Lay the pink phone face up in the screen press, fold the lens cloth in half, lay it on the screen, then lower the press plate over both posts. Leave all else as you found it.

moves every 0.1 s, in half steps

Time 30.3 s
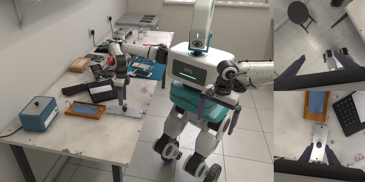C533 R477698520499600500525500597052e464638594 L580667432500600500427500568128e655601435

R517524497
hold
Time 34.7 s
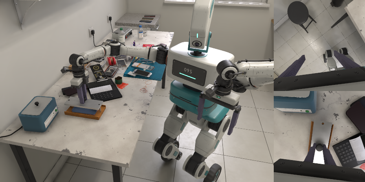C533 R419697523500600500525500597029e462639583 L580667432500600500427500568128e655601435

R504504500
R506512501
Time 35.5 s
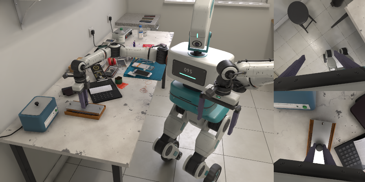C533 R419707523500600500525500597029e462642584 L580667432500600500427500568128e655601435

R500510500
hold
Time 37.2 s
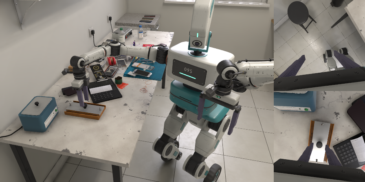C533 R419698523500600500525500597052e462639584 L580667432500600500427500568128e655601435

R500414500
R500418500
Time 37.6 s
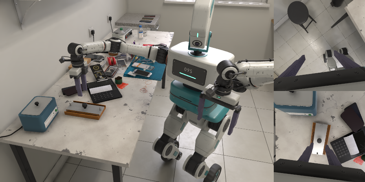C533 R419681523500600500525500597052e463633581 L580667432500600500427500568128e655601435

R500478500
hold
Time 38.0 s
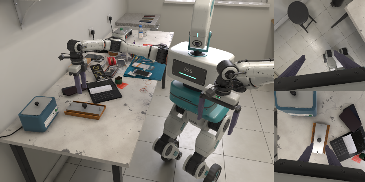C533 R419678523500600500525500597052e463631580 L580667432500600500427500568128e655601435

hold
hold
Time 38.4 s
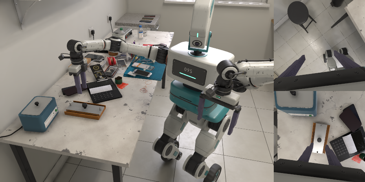C533 R419678523500600500525500597052e463631580 L580667432500600500427500568128e655601435

hold
hold
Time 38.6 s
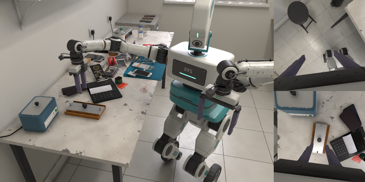C533 R419678523500600500525500597052e463631580 L580667432500600500427500568128e655601435

done
